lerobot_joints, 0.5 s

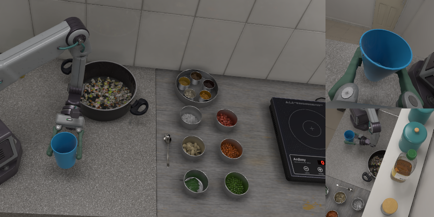R joints 13 66 121 -57 64 6, 170 -210 124, -70 -61 -37, -66 75 -1, 75. Camera -144 -715 1156, 52 33 -79, 69 -71 16
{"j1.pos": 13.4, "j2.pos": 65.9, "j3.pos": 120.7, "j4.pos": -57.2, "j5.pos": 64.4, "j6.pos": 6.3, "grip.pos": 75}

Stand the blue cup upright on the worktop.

{"j1.pos": 24.7, "j2.pos": 77.2, "j3.pos": 114.0, "j4.pos": -57.8, "j5.pos": 61.5, "j6.pos": 10.6, "grip.pos": 69}
